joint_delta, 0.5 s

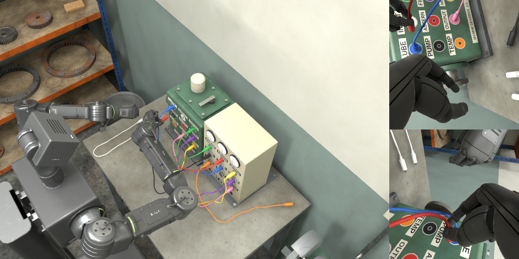R joints 66 6 -78 100 24 -60 -13, 520 170 205, 78 0 -62, -1 100 -1, 0, tips 11 30 105, 14 45 106, 6 37 54, -8 36 48, -18 35 44. L joints -4 67 -11 135 19 -57 -6, 470 318 156, 53 51 -67, -69 72 0, 9, tips 12 -24 104, 13 -55 105, 5 -36 62, -8 -34 56, -18 -33 50. Torso joints 791. Base. Camera 73 -689 1464, 34 47 -81, 80 -60 -1

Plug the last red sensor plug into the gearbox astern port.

R455543484454481602477500t501506498i500494498m500500502r500499501l500500501 L498501501500500502501500t500500500i500500500m500500500r500500500l500500500 B500500500
